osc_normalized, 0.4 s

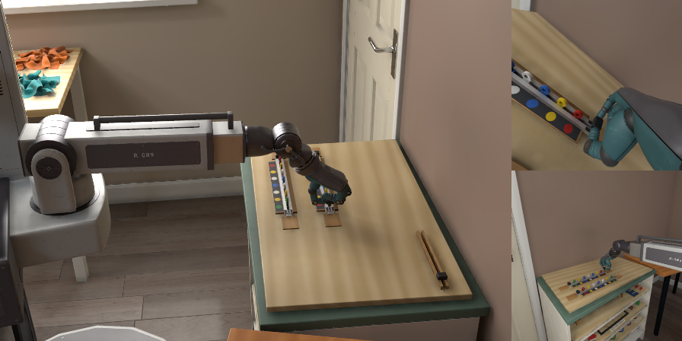R 680 -114 822, 0 2 -100, 97 -24 -1, 3, tips 18 31 104, 18 63 105, 7 34 81, -8 30 73, -18 31 65. Base. Camera 101 -1509 1793, 23 84 -50, 96 -29 -3

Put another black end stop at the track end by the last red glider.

[-0.001, -0.001, -0.006, 0.000, 0.000, 0.000, 0.95, 0.000, 0.000, 0.000, -0.007, 0.009, 0.005, 0.000, 0.002, 0.008, -0.001, 0.000, 0.008, 0.004, -0.002, 0.006, 0.000, 0.000, 0.000]
